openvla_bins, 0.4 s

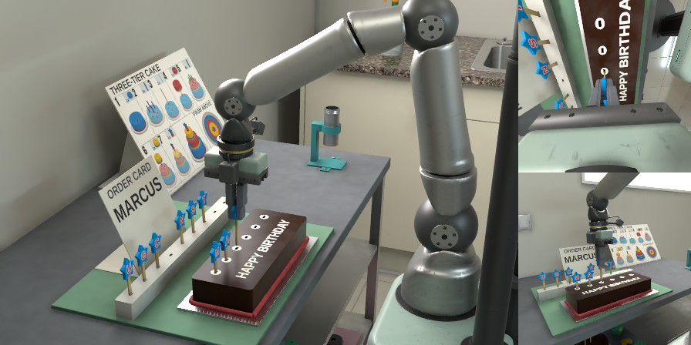R -43 76 1525, 0 92 39, 93 14 -33, 7. Camera 1688, 0 -92 -39

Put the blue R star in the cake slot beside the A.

128 141 134 128 128 128 18
